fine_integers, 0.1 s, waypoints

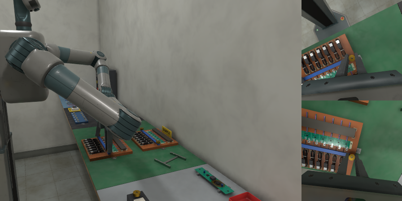R 399 -75 45, -1 0 -100, 11 -99 0, 23. L 387 170 46, -20 5 -98, 25 97 0, 23. Base. Camera 153 -1203 565, 38 90 -22, 92 -39 1
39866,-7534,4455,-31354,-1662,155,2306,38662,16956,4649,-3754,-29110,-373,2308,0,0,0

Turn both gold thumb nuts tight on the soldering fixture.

39958,-7421,4520,-29342,11076,5,7,38761,17180,4664,-15288,-25298,-1688,9,66,13,1
